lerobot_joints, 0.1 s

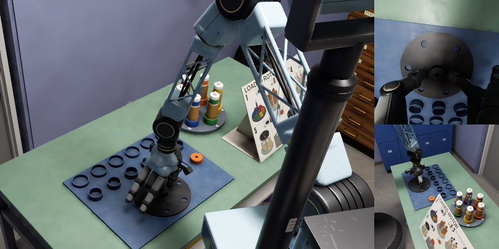R joints -14 47 14 121 -40 16 -62, 537 232 902, -1 -1 -100, -57 82 0, 49, tips 0 -37 176, 30 125 157, 0 35 178, -30 125 157. Torso joints 666. Camera -465 525 2007, 74 -26 -62, -25 -96 10
{"j1.pos": -14.0, "j2.pos": 47.3, "j3.pos": 13.9, "j4.pos": 121.3, "j5.pos": -39.9, "j6.pos": 16.2, "j7.pos": -62.1, "grip.pos": 32, "thumb_x.pos": 0.0, "thumb_y.pos": -37.4, "thumb_z.pos": 176.1, "index_x.pos": 30.3, "index_y.pos": 124.7, "index_z.pos": 156.9, "middle_x.pos": 0.0, "middle_y.pos": 35.3, "middle_z.pos": 177.9, "ring_x.pos": -30.3, "ring_y.pos": 124.6, "ring_z.pos": 156.9, "t1.pos": 665.7}

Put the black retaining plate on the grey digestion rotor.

{"j1.pos": -14.4, "j2.pos": 47.5, "j3.pos": 13.5, "j4.pos": 121.4, "j5.pos": -40.1, "j6.pos": 15.7, "j7.pos": -61.8, "grip.pos": 26, "thumb_x.pos": 0.0, "thumb_y.pos": -31.4, "thumb_z.pos": 176.1, "index_x.pos": 30.3, "index_y.pos": 125.1, "index_z.pos": 157.2, "middle_x.pos": 0.0, "middle_y.pos": 30.3, "middle_z.pos": 177.9, "ring_x.pos": -30.3, "ring_y.pos": 124.5, "ring_z.pos": 157.7, "t1.pos": 665.7}
